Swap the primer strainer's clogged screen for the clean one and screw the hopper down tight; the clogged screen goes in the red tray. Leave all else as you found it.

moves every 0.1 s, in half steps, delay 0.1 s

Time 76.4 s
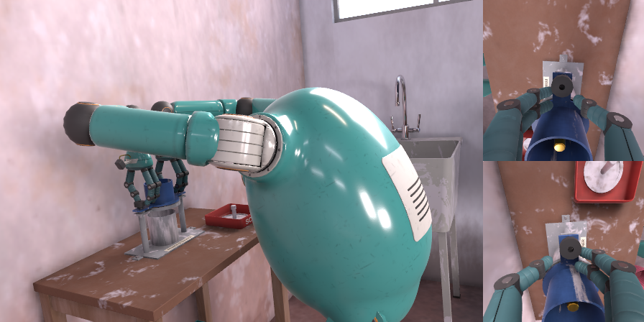C510 R436580583501600499587499450036t500475646i512531647m488525647e500529621 L419580553500600500414500550030t500524645i512476647m488476646e415519478

R551500522i500497500m500502501 L470502455i500509498
R539502537i500501500 L489504460i500508498m500508499
R532504544t500507498e540494527 L512502474i500503499m500511499
R521502530t500509498 L519500488i500501500m500509499
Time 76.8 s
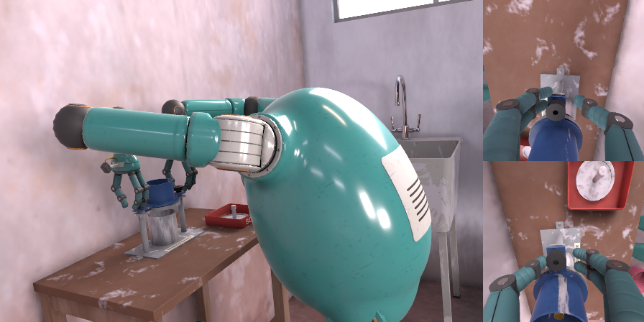C510 R443580585499600500587501450039t500467647i512522646m488523646e508529627 L412580545500600500413500550035t500525646i512475647m488469647e413519470

Rt500507499 Li500499500m500502500
Rt500502500 Lm500499500
Rt500499500
L500500500
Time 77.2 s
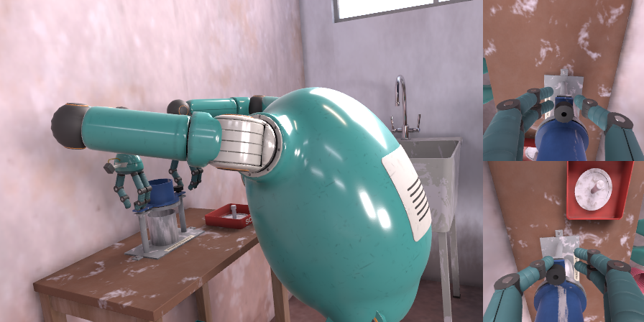C510 R447581590500600499587500450030t500477645i512524646m488524647e511528629 L415580543500600501413500550030t500525646i512477646m488478646e413518468

hold
L503498501
hold
hold
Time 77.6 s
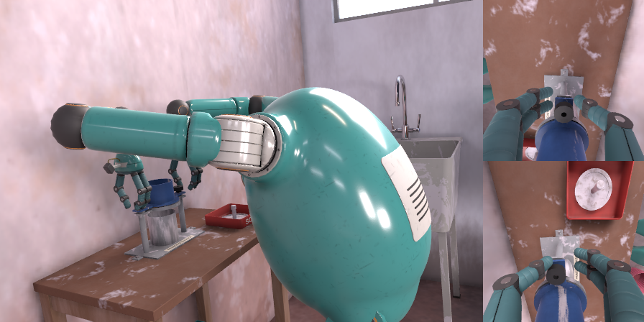C510 R447581590500600499587500450032t500475645i512524646m488524647e511528629 L415580543500600500413500550031t500525646i512476646m488476647e413518469

R486500508 L525500513
R471500513 L546500526
R457500498 L542500538
R450500479 L534502547t500494499
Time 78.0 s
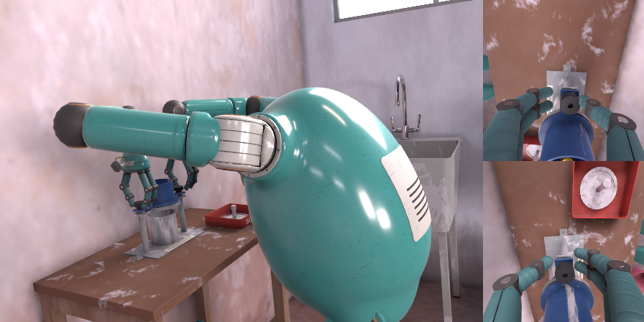C510 R442581591501600499587499450032t500475645i512524646m488525647e509528628 L419580546499600500413499549039t500533647i512476646m488476647e414518471

R456498463m500496499 L510502539t500490498
R471500457m500489498 L478500521t500493498
R489502460i500491499m500490498 L454502498t500498499
R516502476i500488498m500497499 L447502479t500501500
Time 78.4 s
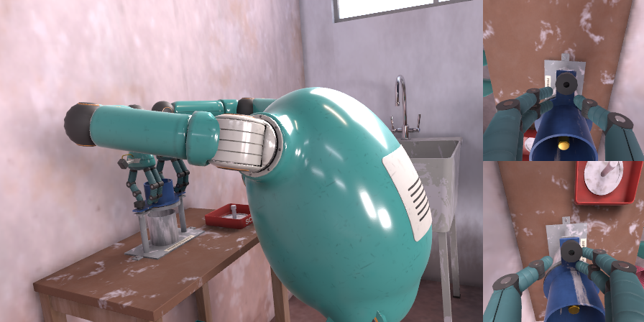C510 R436580584501600499587499450038t500475645i512533648m488526647e501529622 L421580553500600500414500550030t500524645i512476646m488476647e415519479

R542500500i500490498 L456500463
R551500522i500497499m500502500 L468500456i500508499
R540502539i500501500e546492533 L489502460i500507499m500507499e496490460
R530504545i500503501 L518502475i500502500m500510498
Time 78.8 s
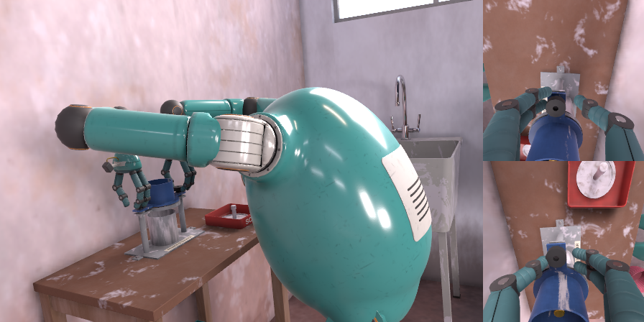C510 R443580585499600500587501450038t500467646i512521646m488523646e505529625 L412580545500600500413500550035t500525645i512475647m488469648e413519472

R506502536t500509499 L543500502m500508498
R480500524 L551500522m500502499
R458500500t500501500 L541500536m500499500
R449500478 L533502546t500494499m500498501
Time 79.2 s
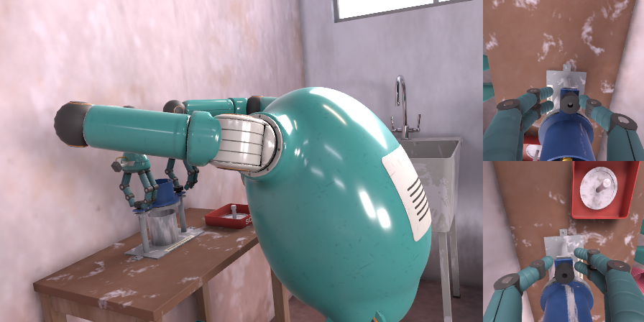C510 R442581591500600499587499450031t500476645i512524647m488524646e509529628 L419580547499600501413499549039t500533646i512477647m488478646e414518471

R455500462m500496500 L509502537t500490499
R470502455m500489499 L479500523t500492499
R489502460i500491499m500490499 L455502500t500498500
R516502476i500489498m500497499 L447502479t500501500
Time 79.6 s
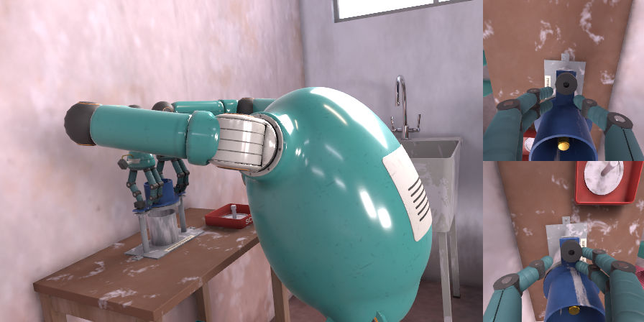C510 R436581584501600499587499450037t500475645i512533648m488526647e501529622 L421580553500600500414500550031t500524645i512477647m488476647e415518479

R540500501i500490498 L455500462
R551500522i500497499m500502500 L470500455i500508499
R542500538i500501500e544492534 L490502461i500507498m500508498
R530504545 L516502476i500502499m500510498
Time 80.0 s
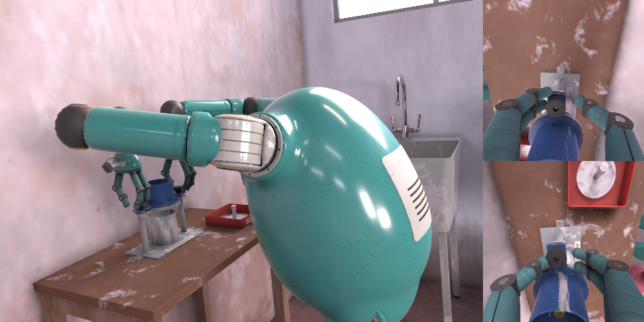C510 R443581585499600500587501450038t500467647i512522646m488523646e505529625 L412580545500600500413500550035t500525645i512475647m488469648e414519472

R506502536t500509498 L542500500m500508498e502490503
R479498523t500506499 L553496521i500499501m500502500
R457500498t500501500 L542500538m500499500
R450502479 L534504547m500498501
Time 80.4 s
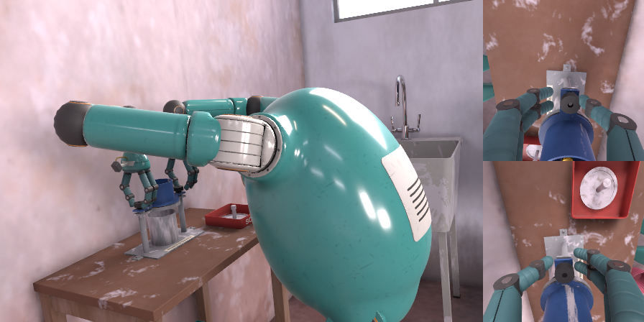C510 R443581591500600499587500450031t500476645i512523646m488524646e509528628 L419580545499600500413499550036t500531646i512477646m488478646e414517471

R456500463 L509502537t500490499
R468500456m500489498 L479500523t500493499
R489502460m500490498 L454502498t500498500
R515502474i500489498m500497499 L446504477t500501500
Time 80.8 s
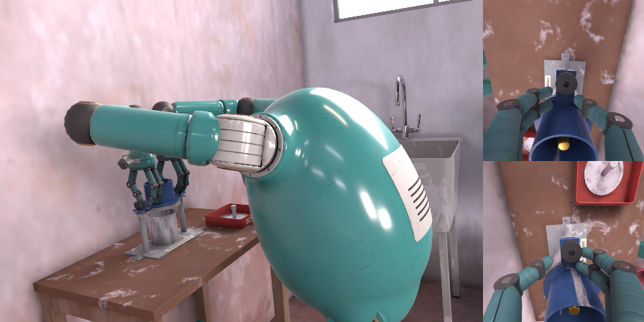C510 R436581583501600499587499450036t500476645i512531648m488525646e501529622 L420580554500600500414500550031t500524646i512476647m488476647e415518479

R540500501i500491498m500500501 L456500463i500502499
R551500522i500497500 L471500457i500508498
R542502538i500501500 L490502461i500507498m500508498
R530504545i500502501e540494527 L518502475i500502500m500511498
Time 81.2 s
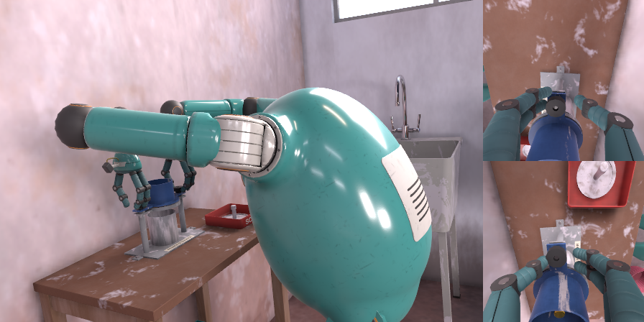C510 R443581585499600500587501450039t500467647i512522646m488524647e505529625 L412581545500600500413500550035t500525646i512476646m488469648e413519472

R506502536t500509499 L542500500m500509498
R480500524t500506499 L551498522m500502500
R458502500t500501500 L542502538i500499500m500499500
R449500478 L533502546t500494499
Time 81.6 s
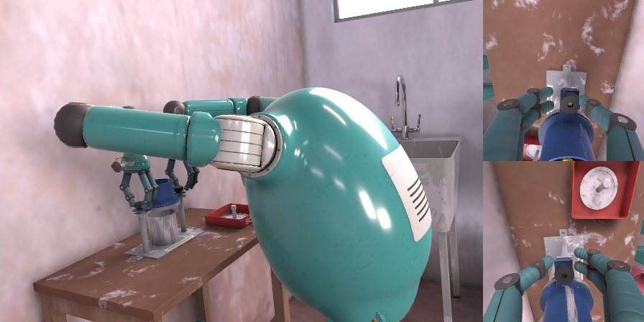C510 R442581591500600499587499450031t500476645i512524647m488524647e509529628 L419580547499600501413499549038t500533647i512477647m488478646e413518471

R455498462 L509502537t500490498
R468500456m500490498 L479500523t500493498
R489502460i500492499m500490498 L455502500t500498499
R515502474i500488498m500497499 L447502479t500501500
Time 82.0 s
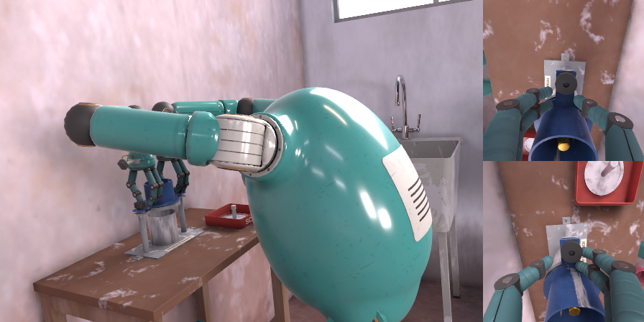C510 R436581583501600499587499450036t500476646i512532648m488525647e501529622 L419581553500600500414500550030t500524645i512476647m488477646e415519479

R539500499i500490498 L455500462i500502500
R551498522i500497499m500501500 L472500458i500509499
R542500538i500501500e546492533 L499502479i500509498
R529504543m500501500 L528502507i500503499m500510498
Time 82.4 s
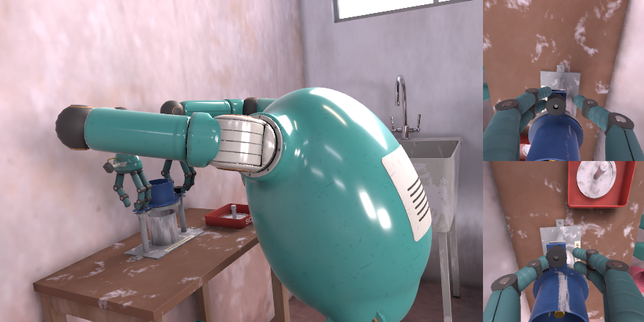C510 R443581584499600499587501451038t500467647i512522646m488523646e505529625 L413581546500600500413500550036t500525645i512475647m488468648e413519472

R500504519t500510498 L531500516m500510499
R469500488t500507498 L517500508i500499500
R468500482t500502499 L502500499m500501500
R485500491 Lm500498500
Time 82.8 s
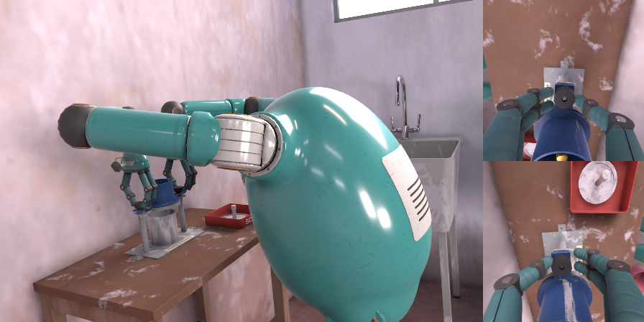C510 R441581587500600499587500450031t500476645i512523646m488524646e507529626 L418581549500600500413500550030t500525645i512477646m488478646e414519474

Rt500499500
hold
hold
hold
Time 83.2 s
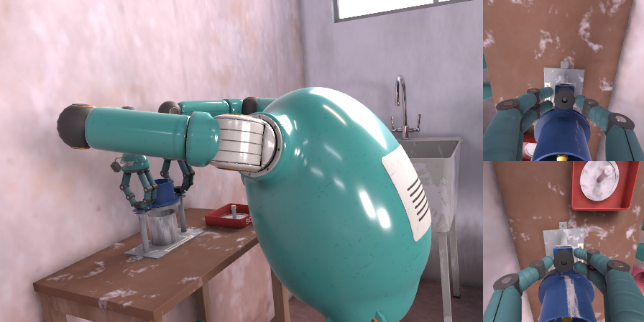C510 R441581586500600500587500450031t500476645i512523646m488524646e505529625 L418581548500600500413500550032t500526645i512477646m488476646e414519474

hold
L497502499
hold
hold
L500500500
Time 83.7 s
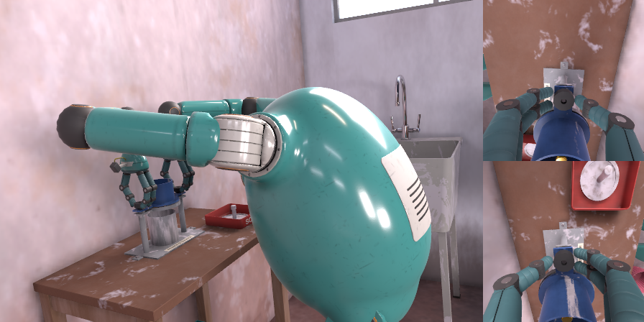C510 R441581586500600500587500450031t500475645i512523646m488524646e505529625 L417581548500600500414500550032t500525645i512477646m488476646e414519474

hold
Rt500496500i500504500m500503500 Lt500503500i500496500m500497500
R500502500
R500502500500482500500m500503500 L500502500500488500500
R500502500501450502500 L500502500500464500500e502490503
R500500500501430502500 L500500500500446500500
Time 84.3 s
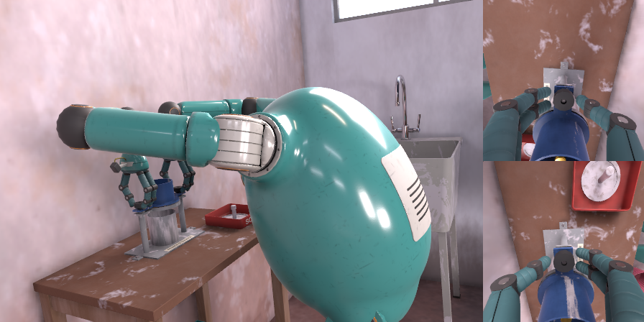C510 R441582586500600499589500455038t500472645i512527646m488526647e505529625 L417581548500600500412500547037t500528645i512473646m488474646e414519474

R500500500501424502500 L500498500500442500500
R500500500503422501500 L500500500500442500500
R500500500503422501500e500496500 L500502500500442500500
R500500500500440500500 L500500500500456500500
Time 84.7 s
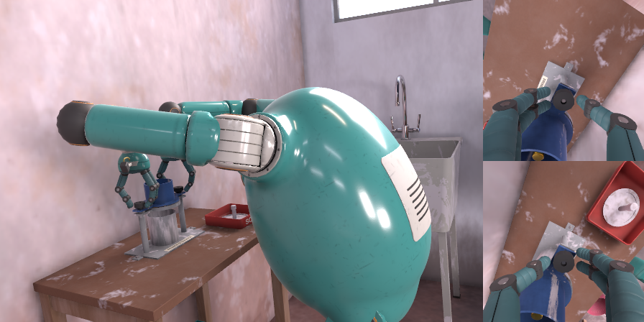C510 R441582586500600500600500509039t500472645i512527646m488527647e505530625 L417581548500600500400500507038t500528645i512473646m488473646e414517474

R502500499500470500500 L500500500500478500500
hold
R500500500
hold
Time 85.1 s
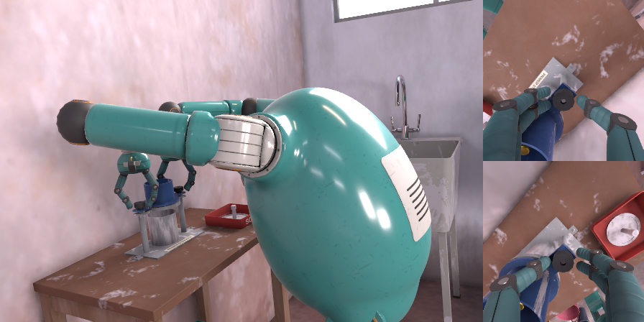C510 R441582586500600500593500536039t500472645i512527646m488527647e505530625 L417581548500600500401500486038t500528645i512473646m488473646e414517474

Rt500507500i500492500m500492500 Lt500492500i500508500m500508500
Rt500502500i500498500m500498500 Lt500497500i500502500m500502500
Rt500513497i500490498m500490498 Lt500487497i500510498m500510498
Rt500504500i500495500m500495500 Lt500501500i500504500m500505500
Rt500498501
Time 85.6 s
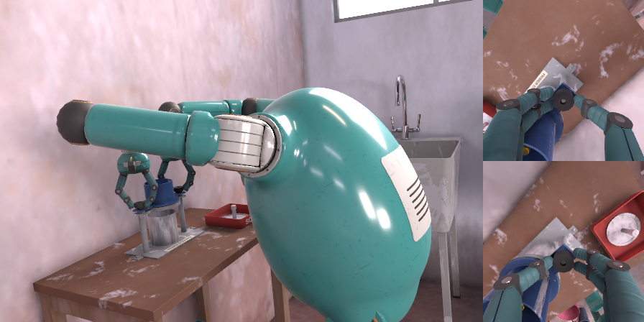C510 R440582586500600500593500536026t500478644i512521646m488521646e505530625 L417581548500600500401500486026t500522645i512479645m488480646e414517474

Rt500501500i500499500m500499500 Lt500498500i500500501m500501500
Rt500515494i500490496m500490496 Lt500484495i500509497m500510497
Rt500528488i500482493m500482493 Lt500472488i500518493m500518492
Rt500531485i500479491m500478491 Lt500469484i500521490m500522490
